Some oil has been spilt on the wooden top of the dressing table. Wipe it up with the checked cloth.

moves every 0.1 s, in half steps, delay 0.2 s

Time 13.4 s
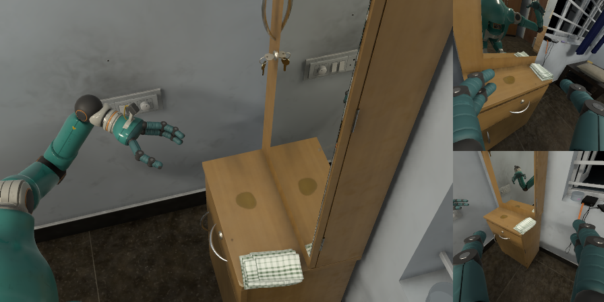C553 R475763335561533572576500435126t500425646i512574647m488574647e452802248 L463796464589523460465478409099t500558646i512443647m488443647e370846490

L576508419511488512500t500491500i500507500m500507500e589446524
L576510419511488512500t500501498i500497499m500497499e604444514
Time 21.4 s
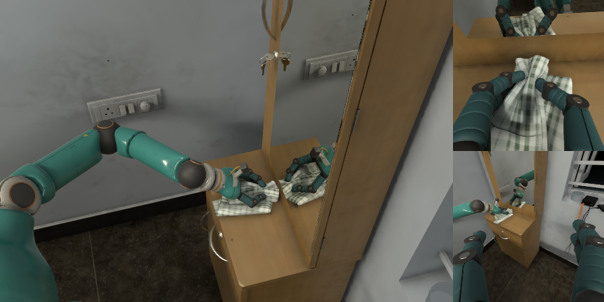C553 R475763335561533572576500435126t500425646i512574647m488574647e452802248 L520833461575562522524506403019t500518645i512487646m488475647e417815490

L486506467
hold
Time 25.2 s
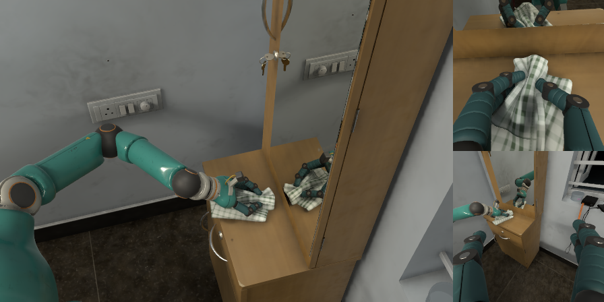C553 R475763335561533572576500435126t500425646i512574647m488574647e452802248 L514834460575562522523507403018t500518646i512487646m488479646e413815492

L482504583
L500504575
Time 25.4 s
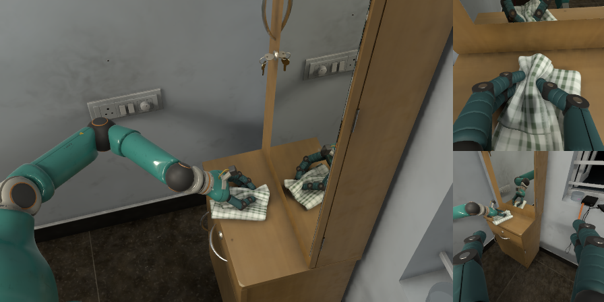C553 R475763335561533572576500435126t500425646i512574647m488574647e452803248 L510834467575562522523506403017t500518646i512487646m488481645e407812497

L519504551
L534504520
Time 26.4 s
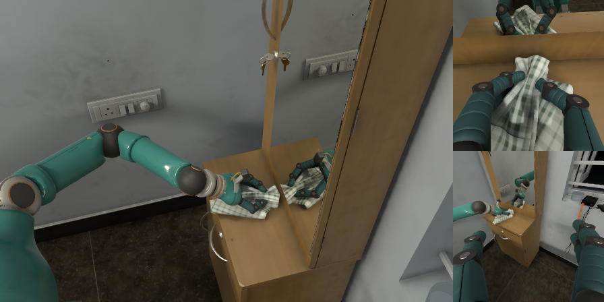C553 R475763335561533572576500435126t500425646i512574647m488574647e452802248 L519834457575562522524507403019t500518646i512487646m488476647e419816489

L504504454
hold
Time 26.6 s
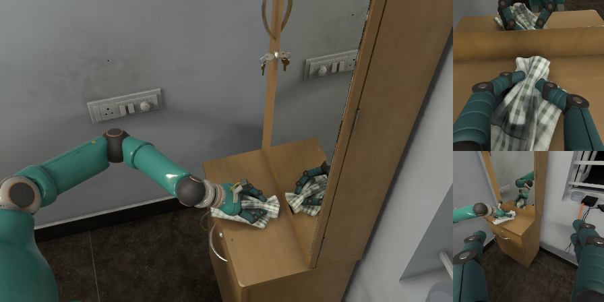C553 R475763335561533572576500435126t500425646i512574647m488574647e452802248 L520834451575562523524507403019t500518646i512487646m488476647e421816487

hold
hold
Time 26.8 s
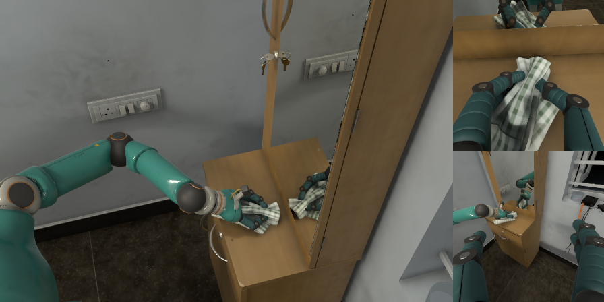C553 R475763335561533572576500435126t500425646i512574647m488574647e452802248 L520834448575562523524507403019t500518646i512487646m488476647e424817484

hold
hold
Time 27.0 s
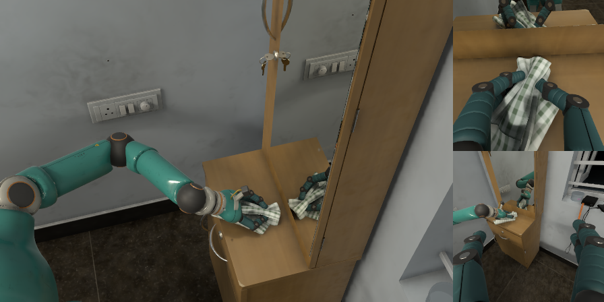C553 R475763335561533572576500435126t500425646i512574647m488574647e452802248 L520834448575562523524507403019t500518646i512487646m488475647e424817484

hold
hold
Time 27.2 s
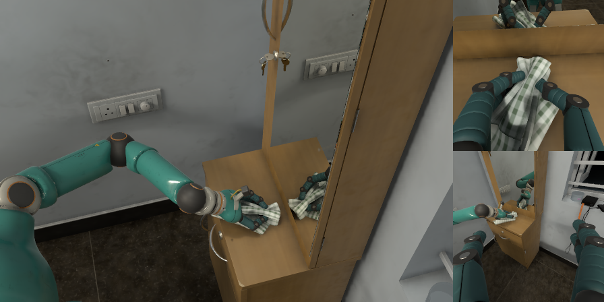C553 R475763335561533572576500435126t500425646i512574647m488574647e452802248 L520834448575562523524507403019t500518646i512487646m488475647e424817484

hold
hold
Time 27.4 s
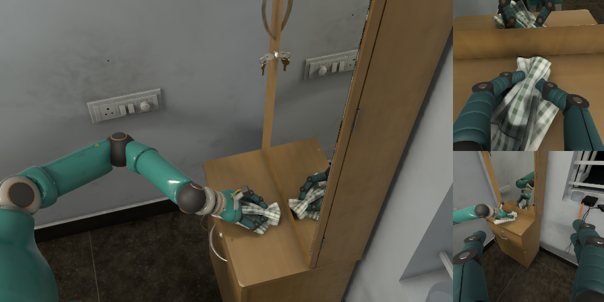C553 R475763335561533572576500435126t500425646i512574647m488574647e452802248 L520834448575562523524507403019t500518646i512487646m488475647e424817484

L512504464500494500500
L522504428499488498500
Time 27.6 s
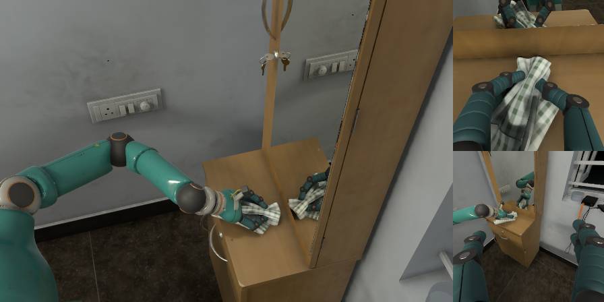C553 R475763335561533572576500435126t500425646i512574647m488574647e452802248 L520834448575562523524507403019t500518646i512487646m488475647e424817484

L528504407499484498500e568496421
L530504401499482498500e573470416
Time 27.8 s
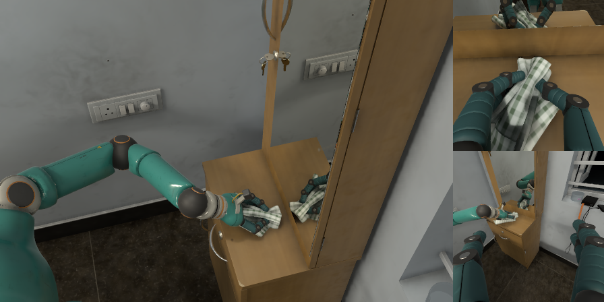C553 R475763335561533572576500435126t500425646i512574647m488574647e452802248 L522834441574562526528507404019t500518646i512487646m488475647e429818478

L532506396499482498500e573450409
L530506401499482498500e565444407
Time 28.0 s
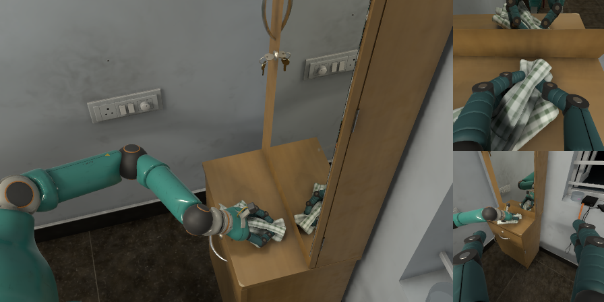C553 R475763336561533572576500435126t500425646i512574647m488574647e452802248 L525834432573561531535507406020t500518646i512487646m488475647e437815470

L523506421500486500500e548454421
L516506443500490500500e531468440
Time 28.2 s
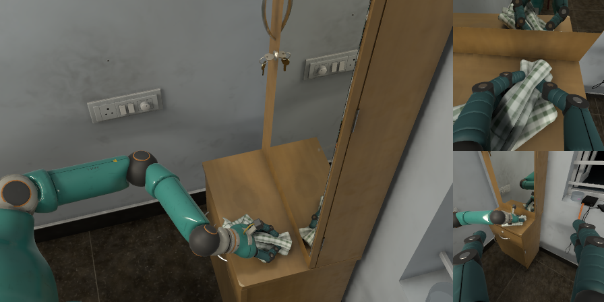C553 R475763335561533572576500435126t500425646i512574647m488574647e452802248 L528834424571561535539506408020t500518646i512487646m488474647e441812465

L509504467e516484466
L503504485e505496488
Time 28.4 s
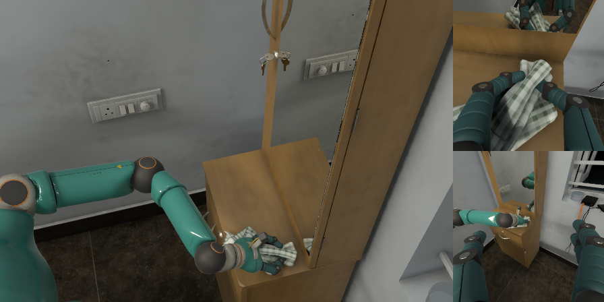C553 R475763335561533572576500435126t500425646i512574647m488574647e452802248 L531834416569560540545507411020t500518646i512487646m488474647e448805453

hold
hold
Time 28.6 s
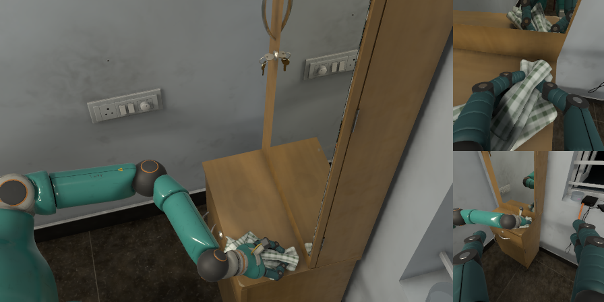C553 R475763335561533572576500435126t500425646i512574647m488574647e452803248 L531834415569560540546507411020t500518646i512487646m488474647e448804452

L500502496
L500498496t500507501i500492501m500499500e503488501
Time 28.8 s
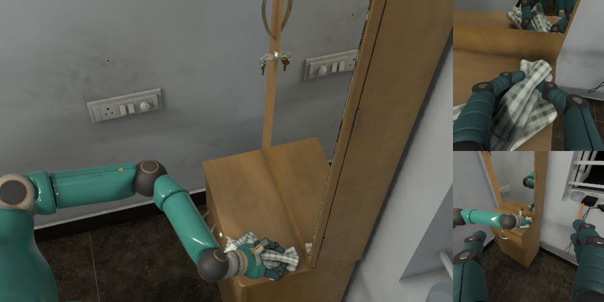C553 R475763335561533572576500435126t500425646i512574647m488574647e452802248 L531834414569560540545507411020t500518646i512487646m488474647e448804452

Lt500519501i500478501m500488500e503486501
Lt500527500i500475501m500481500
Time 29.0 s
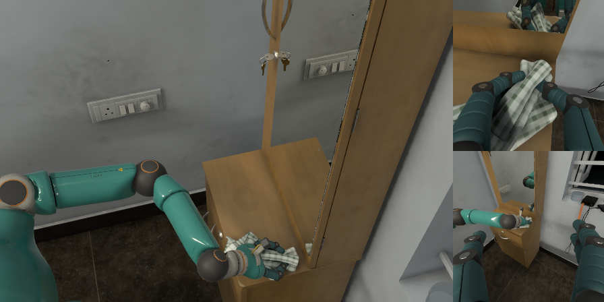C553 R475763335561533572576500435126t500425646i512574647m488574647e452802248 L531833414569561540545507411021t500518646i512486647m488475647e448803452

Lt500523499i500475499m500480499
L500496500i500483499
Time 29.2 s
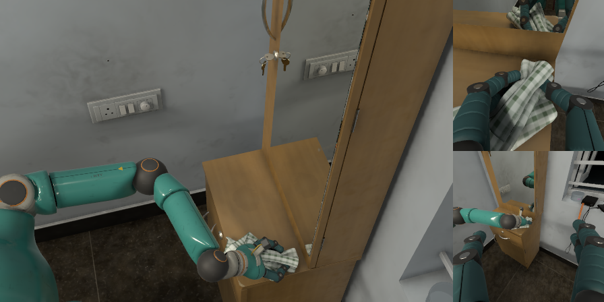C553 R475763335561533572576500435126t500425646i512574647m488574647e452802248 L531833414569561540545507411047t500533647i512471648m488466647e449802452

L495482498i500490499m500494499e502478504
L487462498t500503500m500498500e502454508
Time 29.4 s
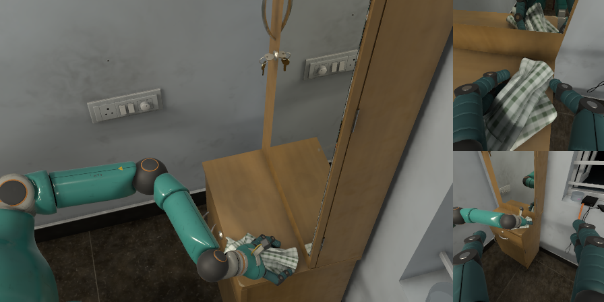C553 R475763335561533572576500435126t500425646i512574647m488574647e452802248 L531833414569561539545506411071t500545646i512459647m488455646e448802452

L474442498t500510500i500489500m500492500e499432514
L461428499t500516500i500482500m500483500e496434518
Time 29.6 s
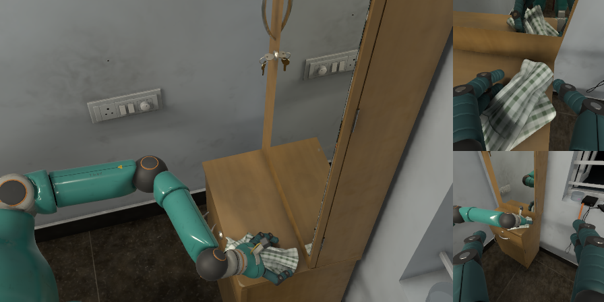C553 R475763335561533572576500435126t500425646i512574647m488574647e452802248 L530829414569561539545506411075t500546645i512455647m488454646e449798453

L448426497m500485500e494436517
L441430496t500511500e491434516
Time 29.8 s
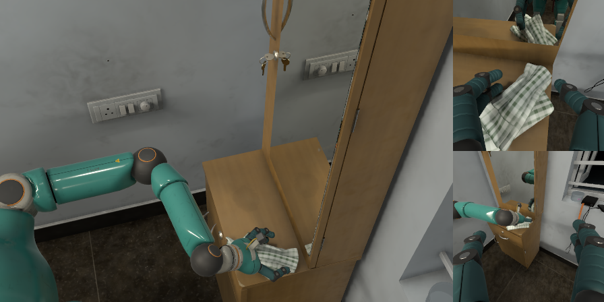C553 R475763335561533572576500435126t500425646i512574647m488574647e452802248 L525822413569560539545506411090t500554646i512447647m488447647e448790455

L439432497e485422518
L436438496e481420515
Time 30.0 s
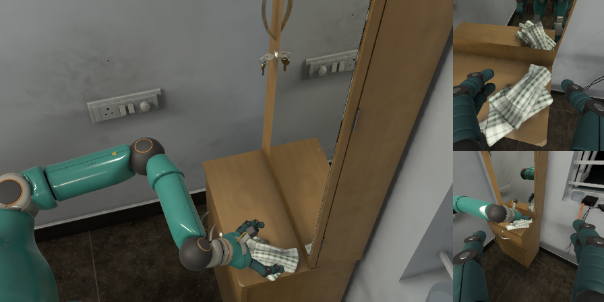C553 R475763335561533572576500435126t500425646i512574647m488574647e452802248 L519814413570560539545506411106t500562646i512438647m488438647e447783457

L445452496t500500499e482434510
L458466498t500499500e485448506
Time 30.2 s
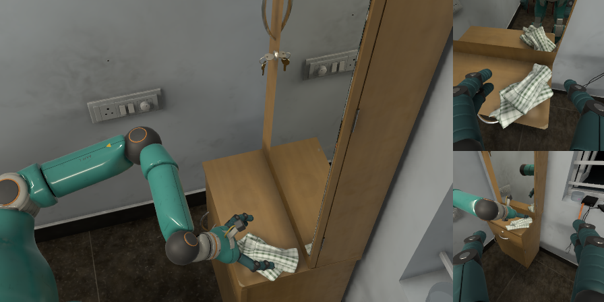C553 R475763335561533572576500435126t500425646i512574647m488574647e452802248 L512807412570560539545506411110t500565646i512438647m488438646e445774459

L478484501e492470502
hold
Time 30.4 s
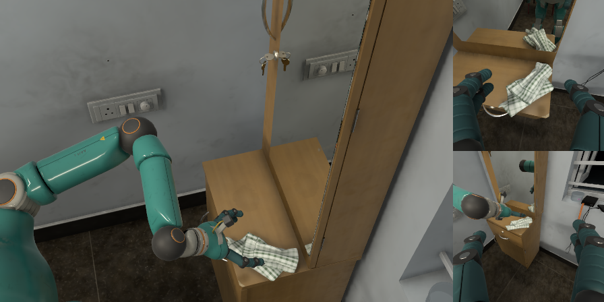C553 R475763335561533572576500435126t500425646i512574647m488574647e452803248 L508804412570560539545506411110t500564645i512438647m488438646e444771459

L500500500
hold
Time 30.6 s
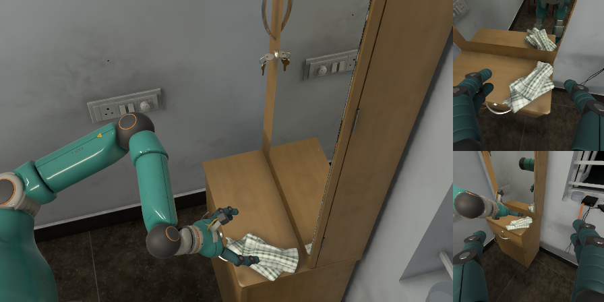C553 R475763335561533572576500435126t500425646i512574647m488574647e452803248 L506803412569560539545506411109t500564646i512438647m488438646e443767460

hold
hold
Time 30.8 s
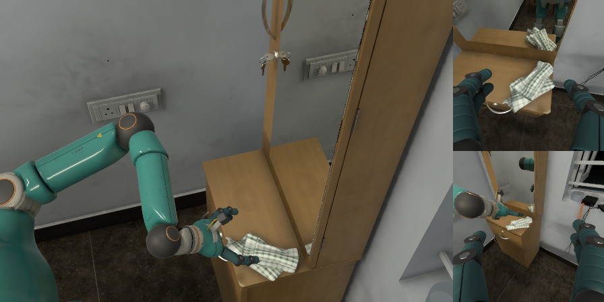C553 R475763335561533572576500435126t500425646i512574647m488574647e452802248 L506803412569560539545506411109t500564646i512438647m488438646e443767460

hold
hold
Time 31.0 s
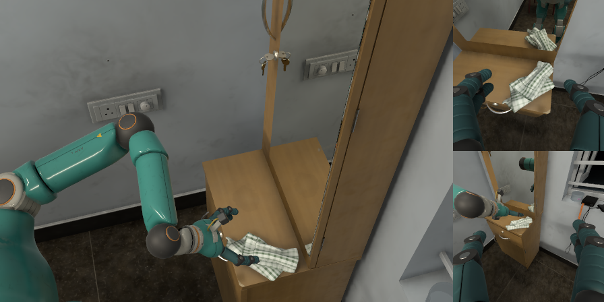C553 R475763335561533572576500435126t500425646i512574647m488574647e452802248 L506802412569560539545506411109t500564646i512438647m488438646e443767460

hold
hold
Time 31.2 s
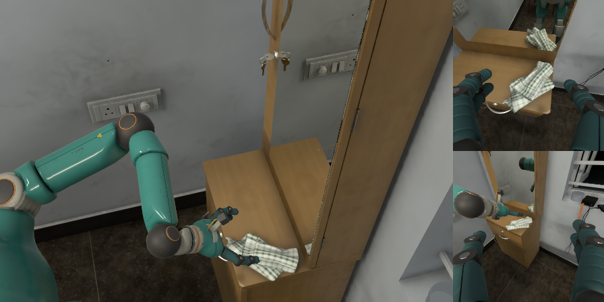C553 R475763335561533572576500435126t500425646i512574647m488574647e452802248 L506802412569561539545506411109t500564646i512438647m488438646e443767460

hold
hold
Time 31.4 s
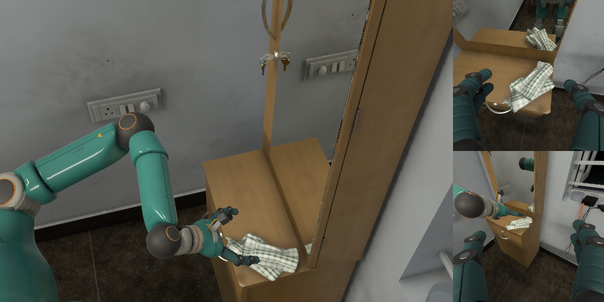C553 R475763335561533572576500435126t500425646i512574647m488574647e452802248 L506803412569561539545506411109t500564646i512438647m488438646e443767460

hold
hold
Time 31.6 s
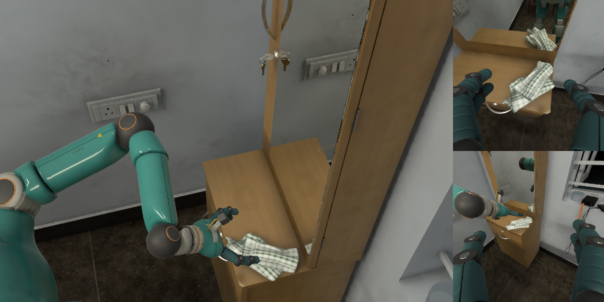C553 R475763335561533572576500435126t500425646i512574647m488574647e452802248 L506803412569561539545506411109t500564646i512438647m488438646e443767460

hold
hold
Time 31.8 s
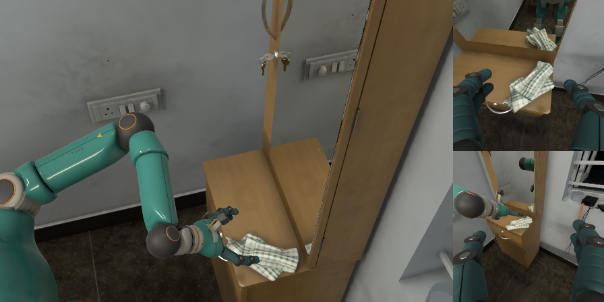C553 R475763335561533572576500435126t500425646i512574647m488574647e452802248 L506803412569561539545506411109t500564646i512438647m488438646e443767460

hold
hold
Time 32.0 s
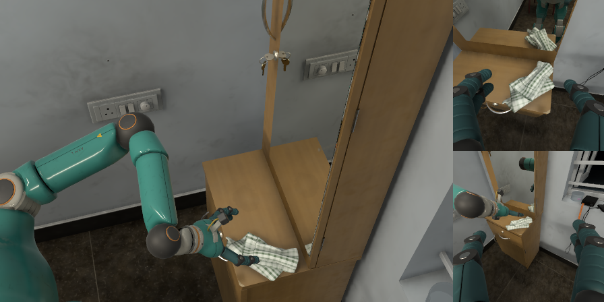C553 R475763335561533572576500435126t500425646i512574647m488574647e452802248 L506803412569561539545506411109t500564646i512438647m488438646e443767460

hold
hold
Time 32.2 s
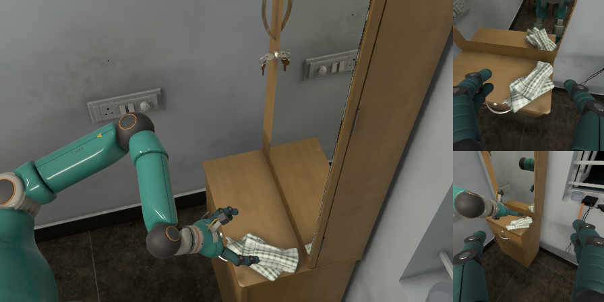C553 R475763335561533572576500435126t500425646i512574647m488574647e452802248 L506803412569561539545506411109t500564646i512438647m488438646e443767460

done
